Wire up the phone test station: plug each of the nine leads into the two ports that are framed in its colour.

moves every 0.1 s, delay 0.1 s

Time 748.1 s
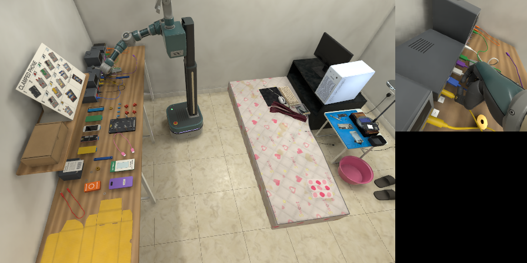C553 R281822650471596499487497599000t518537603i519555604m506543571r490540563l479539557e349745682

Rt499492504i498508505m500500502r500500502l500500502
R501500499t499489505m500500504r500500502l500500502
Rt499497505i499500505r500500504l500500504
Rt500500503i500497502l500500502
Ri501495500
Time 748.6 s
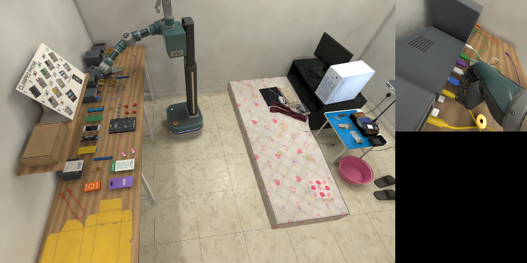C553 R281822650473596498488499599000t517535607i518557608m507543574r491540565l479539559e349745682

R501500500500500500500t500503499i500499499
Rt501504499
hold
Rt501502498i501498499
Rt501503497i501495498m500500498r500500498l500500499
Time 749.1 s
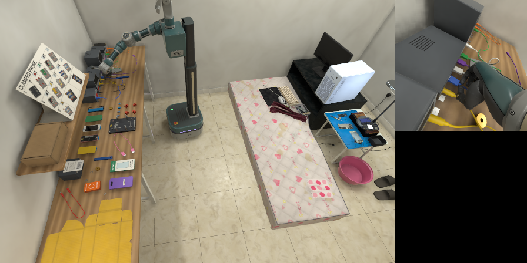C553 R281822649473596498487499599000t517538607i519555608m507543574r491540566l479539560e349745682

Rt501503498l500500498
Rm500500497r500500497
Rl500500498
Rr499501498
Rm500501498l500501498
R500499500r500501498
R498498502500502500500
R495497502500504500500
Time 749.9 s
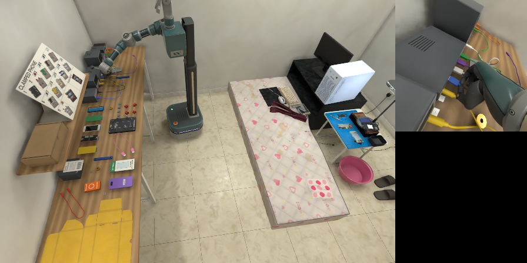C553 R281822650473596498488499599000t517538606i519554608m507544569r490541561l478540556e349745681

R493497501500505500500t501504498i501496498
R493498500500505500500t501505498
Ri501494497
Rt502506497m500500499
Ri501493496
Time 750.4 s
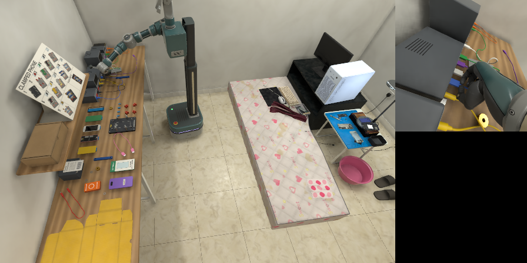C553 R280821650474596500494499600000t516538606i519554608m507544569r490541561l478540556e351747677

Rt502507496l501500499
Ri502492496m500500499r500500499
R493498500t503508496i502491495
R492498499
Rt502510495i501490494m500500499r499501499l500500499
hold
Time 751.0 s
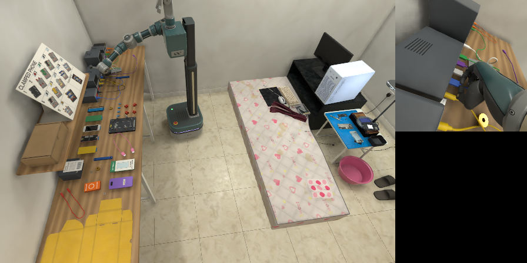C553 R280821650474596500495499600000t517538606i520554608m507544568r490541560l479540555e352747676

Rt502511494i501489493m500500498r500501499l500501499
R490498500
Rt502512493i501488492r500500499
hold
R492498500t503512493i502487492m500500499r500500499l500500499
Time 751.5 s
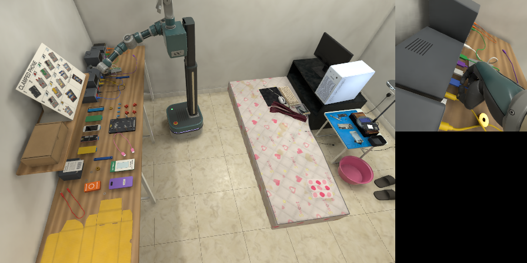C553 R280821650474596500495499600000t516539606i519555608m507544566r490542559l479541553e352747675

R495498500t502509495i501491495m500500501r500500501l501499501
R498499500t502502498i500498498m500499505r500500502l501499504
R500499500t502497500i500504500m500499507r500498507l500499503
R501499500t502495501i499505501
Ri499505501m499500504l500500502
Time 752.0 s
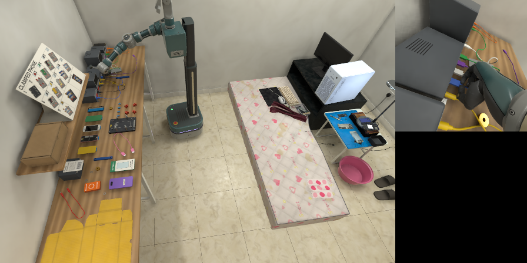C553 R280821650473596499494499600000t517538605i519557607m507543572r490540564l478540556e350746678

R501499500t501495502i499504501r500500502
Rt502495502
Rt502495502l500500502
Rt502492502i499506501
R502497500501500500500t503487501i499511500
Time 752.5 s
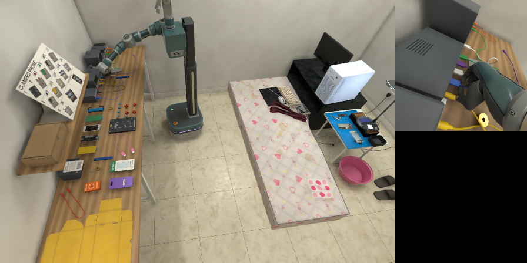C553 R280821650473596499494499600003t517533606i518560607m506543574r490540566l479540559e350746678

R503494500t502487501i498512500l500499501
R508488502t501491500i499510500
R512481502501500500500t500499500i500501500
R516476502t499504499i501496500
R518477501501500500500t498506499
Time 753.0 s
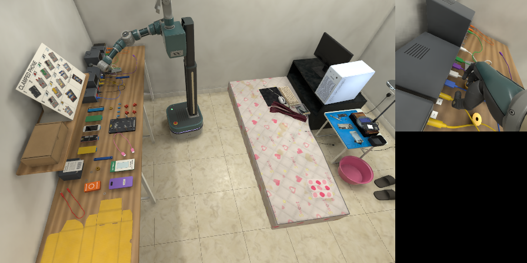C553 R285813651473596501494497600017t518524606i517569608m506543574r490540566l478539560e348741684

R516482501i500497500
R513488501501500500500t499502500
R508494501
R503497500
hold
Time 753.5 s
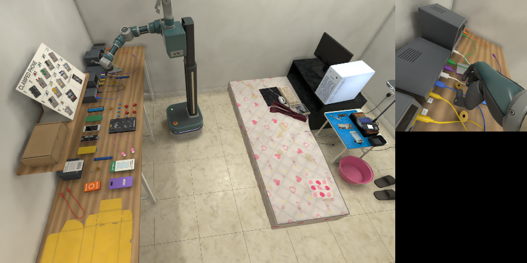C553 R289809651473596502494496600014t517527606i517567608m506543574r490540566l478539560e346737689

hold
hold
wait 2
R504497505500502500500
R508494513500505501500t500502499i500497499r500500499l501500499
R513491525500509501500t500501500i500498500r499500500l501500500
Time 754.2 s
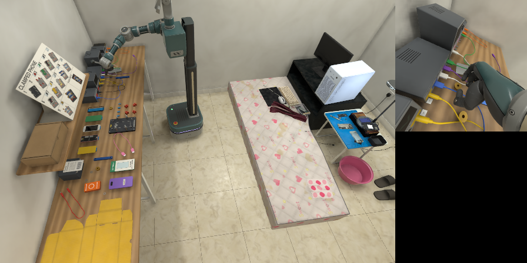C553 R290808653472596503497496600013t517527606i517567607m506543574r490540566l479539560e346736692

R518490535501513501500t500501499i500498499r500500499l500500499
R522491545501517502500t501505499i501494498m501501498r500500498l500501498e498490536
R525493551502519502500t501500500i500499500m500501501r500501500l500501500e499480535
R526495555502520502500t501504499i501496499m500500499r500500499l500500499e501473535
R527497556502521502500t500498501i500502501m500500502r500500501l500500501e503479536
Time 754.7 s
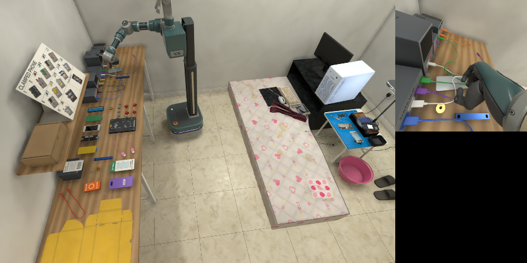C553 R301804677471595513525495597008t518530605i518563607m506544573r490540565l479540559e346728710

R527500557503521501500e506491540
R527501557503521501500r500500501
R527500557503520501500
R527499557503520501500
R527501556503520501500
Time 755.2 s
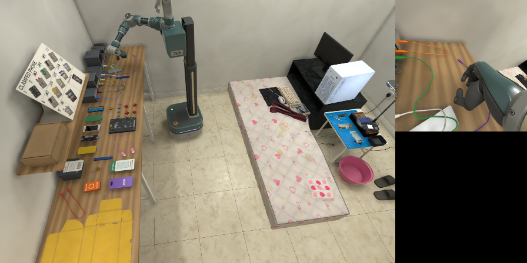C553 R315804706475593526558493581010t518529606i518564607m506544574r490540566l478540559e351726732

R526504554503520501500
R524512551503520501500
R522519547502519501500
R519525540502516501500
R515527532502512501500
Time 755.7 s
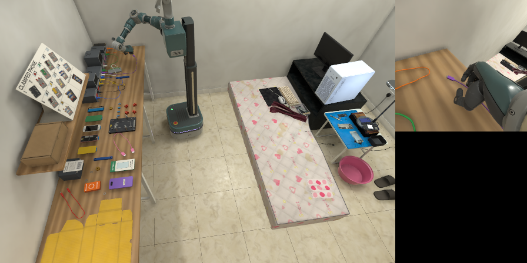C553 R327811732483591537581491558010t518529606i518564607m506544574r490540566l478540559e360729749

R511522521502507501500
R508515513501504501500
R505507506
R502502502
R501499499500500500500
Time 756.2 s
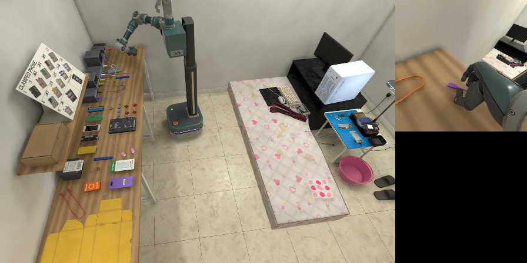C553 R330818739485591540585491552010t518529606i518564607m506544574r490540566l478540559e363732752

hold
R501499499
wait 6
R501504504500498500500e498499498
R501509508500496500500
R502515511500494500500
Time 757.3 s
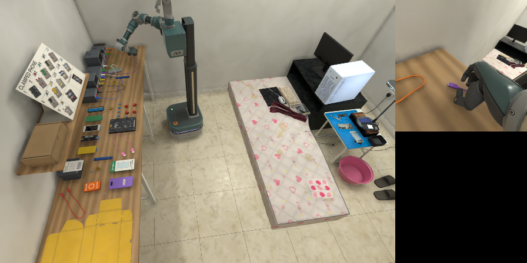C553 R330820741484591539584491554010t518529606i518564607m506544574r490540566l478540559e362732751

R502518511500494500500
R502518508
R500514503
R501509500
R501505499
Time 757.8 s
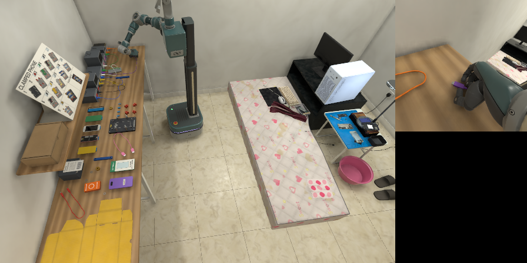C553 R330828744483591539581491558010t518529606i518564607m506544574r490540566l478540559e362735751

hold
hold
Rt499501502i500498501
Rt499504502i500496501
R502502500i500495500
Rt499503501i501495500
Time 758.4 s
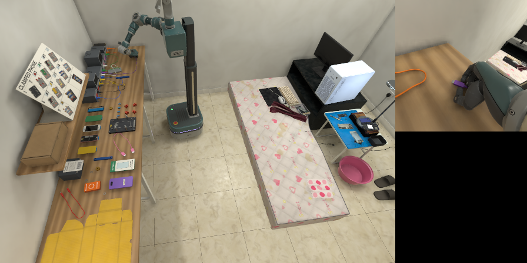C553 R330828743482591538581492558005t519532606i518561608m506544574r490540566l478540559e362735751

Rt499502501i501495500
Rt498502501i500497500
Rt499502499i500496497m500500499r500500499
Rt499507496i501492494m500500497r500500497l501500498
Rt500512494i503488492
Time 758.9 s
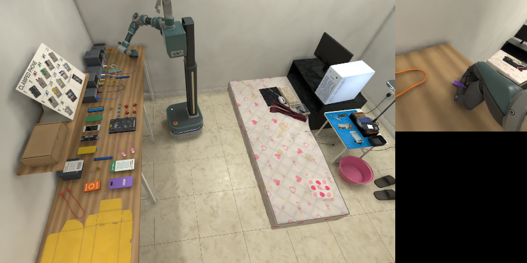C553 R330828744482591538581492558002t519534605i518558607m506544573r490540564l479540558e362735751

Rm500500497r500500497l501500497
Rt500513494i501487493m500500497r500500497
Ri497487492m500500497l500500498
Rt501513494i496487492m500500497r500500497l500500498
hold
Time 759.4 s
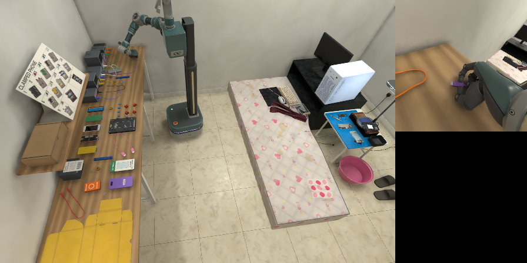C553 R330828744482591538581492558002t518535605i520558608m506544568r490540561l479540555e362735751

Rm500500497r500501497l500501498
R502501500t502516491i504483489m500500497l500501498
R501499500t502517490i504482488m500500497r500501498l500501498
R500493500m500501497l500501498
R499485500t501518490r500501499
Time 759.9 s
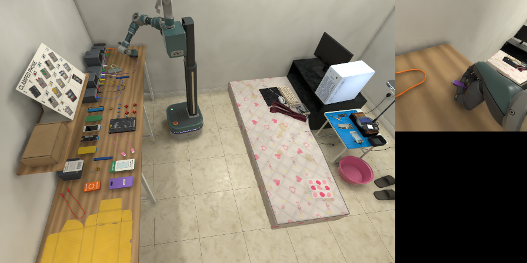C553 R330827744483591538581491558002t520534606i518558608m506544564r490541557l478541552e363735751

R495478497500497500500t500514492i503485491m500501498r499501499
R488474495500493500500t500510495i502490494r499501498l500501499
R479475493500487500500t500508496i502491495
R470478491500479500500r500501499
R463484489501472500500
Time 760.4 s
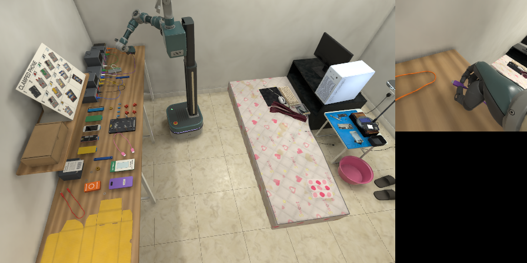C553 R321816741477591534569491571003t519534606i520557608m506545562r490542555l478542551e362730752

R459489488501468500500
R458495488500466500500t501509495i501490494r500501500
R458500489500465501500t501511494i501489493
R457505489500466501500t501513493i501487492
R455509488500468501500t501515492i502485491e498507495
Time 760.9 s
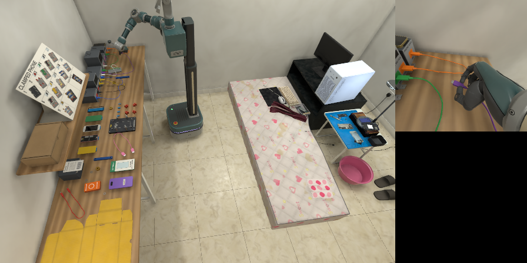C553 R296815735462591514513491599002t519534606i521557608m506545562r490543556l478542551e360727749

R455511487499473500500t502516490i502484489
R458511488499480500500t502518489i501482487
R466509490500488501500
R476507492500494501500i504483488
R486504495
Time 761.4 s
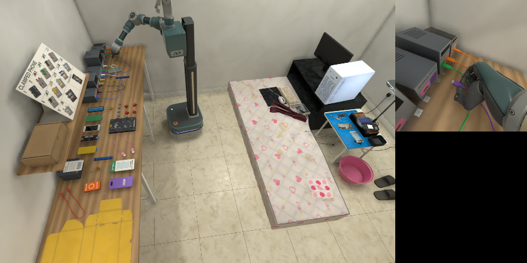C553 R279820730460592504488491599003t520534606i518557608m506545562r490543556l478542551e356731742

R494501498t501517490i503484490
Rt501512493i503488493
R502499500500500501500t500508495i502492495
R502499499
Rt500508496
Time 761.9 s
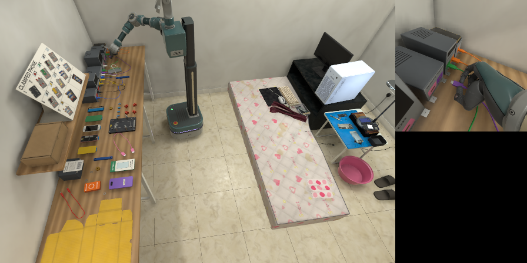C553 R277820730460591503487491599003t520534606i520557608m506545562r490543556l478542551e356732741

R501499499
hold
hold
hold
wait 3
R495499499498499500500
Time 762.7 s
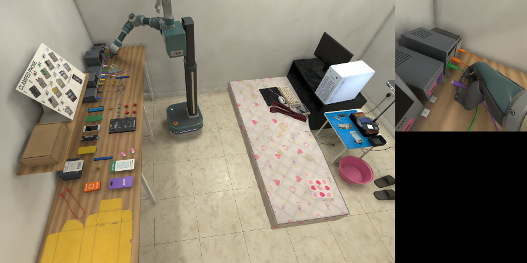C553 R277820730460591503487491599003t519534606i519557608m506545562r490543556l478542551e356732741

R489500499497497499500
R485500498496496499500
R486500498496496500500
R492500498497498500500
hold
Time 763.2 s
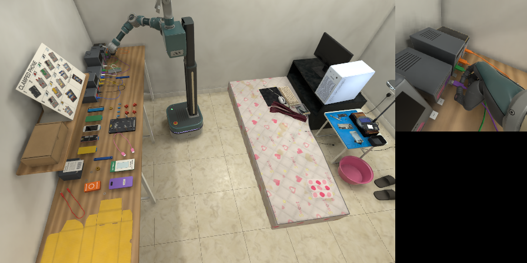C553 R271821729461592495483497598003t519534606i519557608m506545562r490543556l478542551e355733740

hold
hold
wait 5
R499498500
R498498499500499501500
R497499498
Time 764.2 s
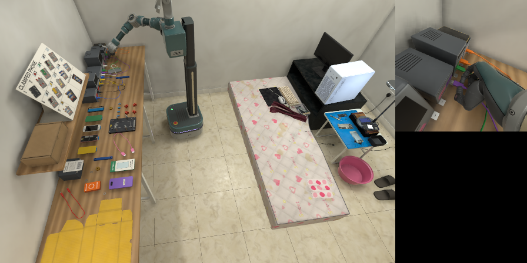C553 R270821729460592495482498598003t519534606i519557608m506545562r490543556l478542551e355733740

R496499498501500500500
R496499498501502500500
R497499498500503500500
Rt502509495i501491495
Rt502511494i501489494
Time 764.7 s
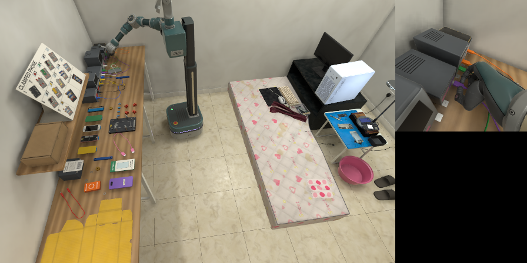C553 R268821729460592497485497599003t519534606i519557608m506545562r490543556l478542551e354734737

Rt503513493i502487493
Rt503515491i503486491
Rt502517490i503484490
Rt502519489i504483489
Rt501520488i504482488
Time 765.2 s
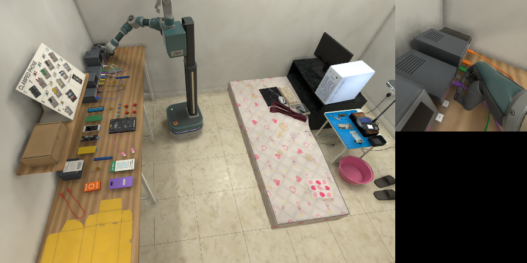C553 R268821728460592496485497599003t520534606i519557608m506545562r490543556l478542551e354734737

hold
hold
hold
R498498499500501500500
R496498498500502500500t502527481i506476481m500500501
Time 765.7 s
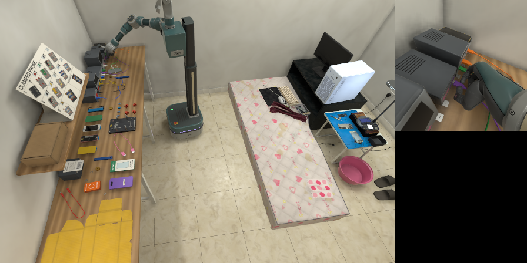C553 R268821728461592497485497599003t520534606i518557609m506545562r490543556l478542551e354734737

R494497497500503501500t503528480i507474480
R493497497500503501500t504529479i507474479
Ri507473478
R497498498500501500500
R499498499
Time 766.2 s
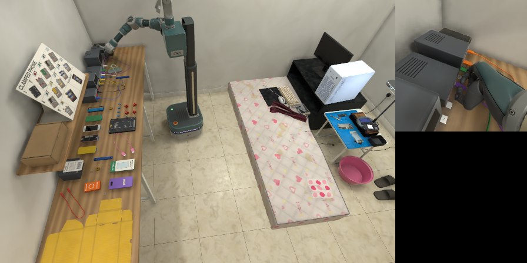C553 R266821728460592498489497599002t520535607i518558609m506545563r490543556l478542551e353735734

hold
hold
hold
hold
hold
